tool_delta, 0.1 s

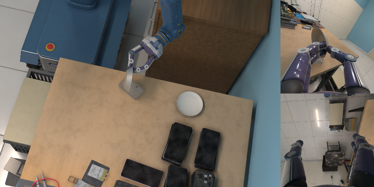R -583 1171 710, 0 100 0, 98 0 -21, 126, tips 0 -75 146, 12 74 147, -12 74 147. L 55 1448 719, -70 12 -71, -71 -26 66, 0, tips 0 5 143, 12 -9 146, -12 -9 146. Camera 1535, 6 92 39, 100 -6 0

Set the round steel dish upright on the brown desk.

R500500500500500500500 L500507506505491511500t500474483i500526486m500527485
